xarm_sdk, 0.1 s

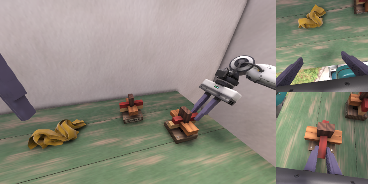R 403 -361 92, 0 50 -87, 100 0 0, 23. L 340 220 283, 0 0 -100, 0 -100 0, 128. Base. Camera 158 -23 402, 84 -22 -49, -25 -97 0
right.set_servo_cartesian([402.5, -360.8, 91.8, 180.0, -29.9, 89.8])
right.set_gripper_position(153)
left.set_servo_cartesian([340.1, 219.7, 282.9, 179.9, 0.0, 0.1])
left.set_gripper_position(850)
base.move(0.0, 0.0, 0.0)

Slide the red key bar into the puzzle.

right.set_servo_cartesian([402.1, -354.5, 91.8, 180.0, -30.0, 89.8])
right.set_gripper_position(0)
